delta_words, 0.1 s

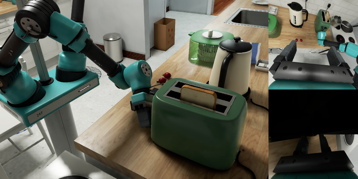R 15 560 635, 13 66 -74, -43 -63 -64, 35. L -94 160 1054, 57 53 -62, -67 -13 -73, 94. Camera 596, -3 55 84, 100 6 0

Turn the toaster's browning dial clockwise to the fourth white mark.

R right 0 tipaway 0 close 17
